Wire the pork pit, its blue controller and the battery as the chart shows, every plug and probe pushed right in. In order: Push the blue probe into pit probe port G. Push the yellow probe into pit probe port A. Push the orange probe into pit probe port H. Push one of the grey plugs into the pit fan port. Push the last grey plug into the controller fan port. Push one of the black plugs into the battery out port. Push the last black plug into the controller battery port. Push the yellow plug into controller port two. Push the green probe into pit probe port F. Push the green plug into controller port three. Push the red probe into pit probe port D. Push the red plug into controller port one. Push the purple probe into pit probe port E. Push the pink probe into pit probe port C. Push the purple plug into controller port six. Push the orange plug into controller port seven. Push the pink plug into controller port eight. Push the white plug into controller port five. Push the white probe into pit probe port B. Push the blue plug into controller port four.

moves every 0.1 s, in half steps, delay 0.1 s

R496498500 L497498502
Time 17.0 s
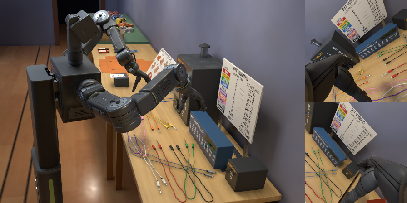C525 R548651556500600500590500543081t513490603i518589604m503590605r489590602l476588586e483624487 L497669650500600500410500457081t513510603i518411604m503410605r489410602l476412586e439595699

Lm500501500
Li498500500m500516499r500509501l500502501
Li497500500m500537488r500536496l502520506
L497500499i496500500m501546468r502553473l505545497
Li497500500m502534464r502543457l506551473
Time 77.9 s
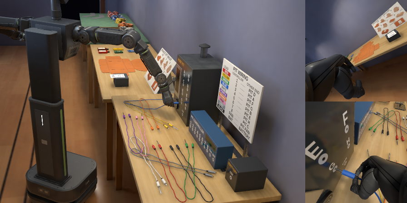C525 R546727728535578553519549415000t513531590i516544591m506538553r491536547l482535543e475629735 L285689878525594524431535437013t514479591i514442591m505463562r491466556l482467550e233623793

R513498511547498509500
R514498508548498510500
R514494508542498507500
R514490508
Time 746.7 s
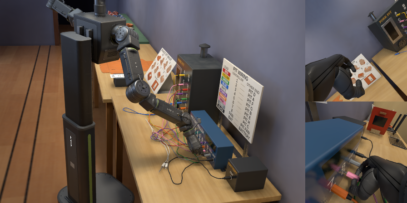C525 R578742615540589519525510404003t515527590i515547592m506538553r492536546l481535542e492661619 L448662822533594508408534479013t514478590i514442592m505463562r492466555l482467550e349592803

R507500503500500500500t503514493i503488492
R507500503519500505500t503515493i502487492
R507500503530500507500t503516492i501485490
R507500500i503486491
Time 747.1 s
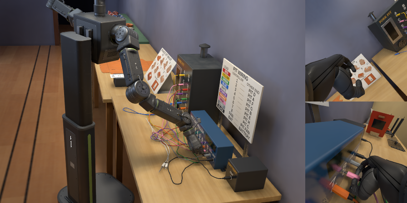C525 R578742615540589520525511404002t515528590i515547591m506538553r492536546l481535542e492660619 L448662822533594508408534479013t514478590i514442592m505463562r492466555l482467550e349592803

R507500500503500501500
R508500502484500496500
R508502502470500493500
R509502504478498495500
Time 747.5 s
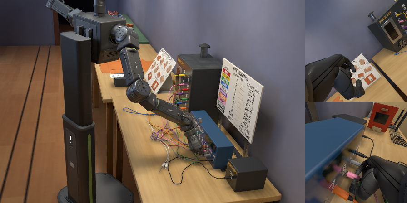C525 R579742615540589521524512404002t515528590i516547591m506538553r492536546l481535542e492661620 L447662822533594508408534479013t514478590i514442592m505463562r492466555l482467550e349592803

R507502500497500499500
R507502500518500503500
R507502500530500507500
hold
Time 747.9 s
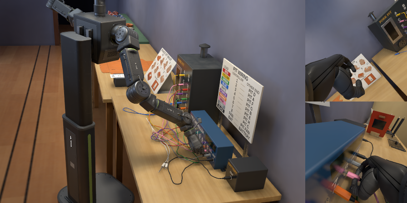C525 R579742616541589520524511404002t515528589i516547591m506538553r492536546l481535542e493661620 L447662822533594508408534479013t514478590i514442592m505463562r492466555l482467550e349592803

R510502501503500501500
R510502501484500496500
R508502502471498494500
R509500504
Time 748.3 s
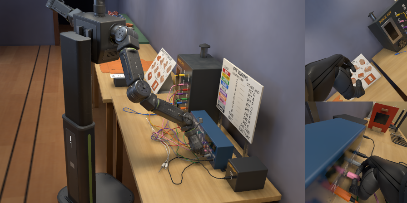C525 R580742615540589521524512404002t514528589i516547591m506538553r492536546l481535542e493662621 L447662822533594508408534479013t514478590i514442592m505463562r492466555l482467550e349592803

R509500504497500499500
R509500504513500502500
hold
R508500502
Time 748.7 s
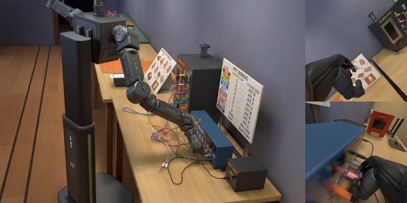C525 R580742616541589519524509403002t514528589i516547591m506538553r492536546l481535542e493662621 L447662822533594508408534479013t514478590i514442592m505463562r492466555l482467550e349592803

hold
hold
hold
R503502501t503508497i502492496
R505502501t501500500i500499500
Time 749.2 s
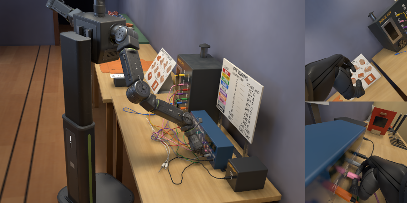C525 R580742616541589520525511404002t514528589i516547591m506538553r492536546l481535542e493662621 L447662822533594508408534479013t514478590i514442592m505463562r492466555l482467550e349592803

R505502501501500502500t500499500i500501500
Rt500499500i499501500
R494502501t500498500i500502499
R487502501501502502500t500497501i499503500
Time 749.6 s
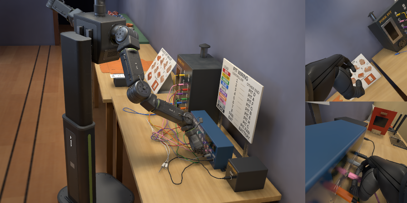C525 R580742616541589521524511404004t514527589i516549591m506538553r492536546l481535542e493662621 L448662822533594508408534479013t514478590i514442592m505463562r492466555l482467550e349592803

R478502499t500496501i499503500
R474502499499504503500i499503500
Rt498495500
R488500500i500501500
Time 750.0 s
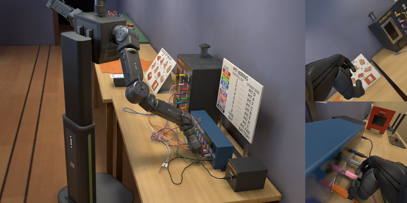C525 R577742616540589520523512403009t515524590i515553591m506538553r492536546l481535542e490662620 L448662822533594508408534479013t514478590i514442592m505463562r492466555l482467550e349592803

Ri500499500
Rt500500501i500498500m500499510r500498509l501498508
Rt500502501i500496500
Rt500503501i500496501
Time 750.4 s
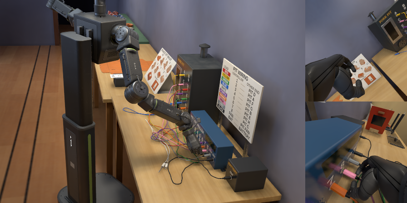C525 R577742616540590520522512403008t514523590i515551591m506536560r492534553l482533548e490662619 L448662822533594508408534479013t514478590i514442592m505463562r492466555l482467550e349592803

Rt500504500i500496500
Rt500504500i500501500
Rt500504500i500501500
Rt500499500i500499500
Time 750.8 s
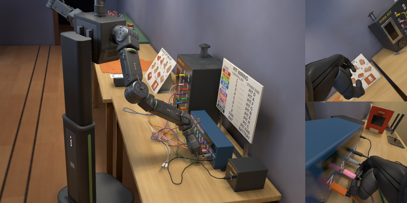C525 R577742616540590520522511403003t514527591i515550592m506537562r492534555l482533550e490662620 L448662822533594508408534479013t514478590i514442592m505463562r492466555l482467550e349592803

Rt501500499i501495498m500500499r500500499l500500499
Rt501502498i501494497m500500497r500500497l500500498
Rl501500498
Rt500504499m500500497r500500498l501500498
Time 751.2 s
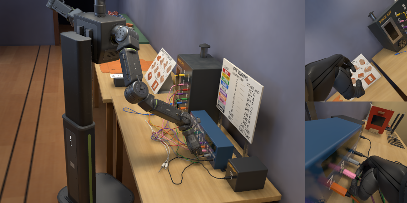C525 R576742616540590520522511403002t515527590i515547591m506537560r492534553l482533548e490662620 L448662822533594508408534479013t514478590i514442592m505463562r492466555l482467550e349592803

Rm500500497r500500498l501500498
Ri501496499r500500498l500500498
R498500501m500500497r500500498l500500498
Rr500500498
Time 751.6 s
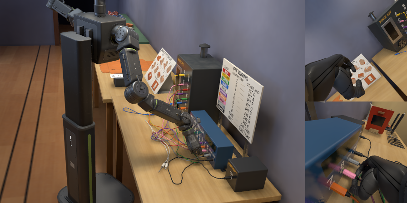C525 R576742616540590520522511403002t514528590i516547591m506537557r492534551l482533546e490662619 L448662822533594508408534479013t514478590i514442592m505463562r492466555l482467550e349592803

Rt501504498i500495498m500500498r500500498l500501498
Rt501503498i500496498m500501498r500501498
hold
Rt501502499l500501499
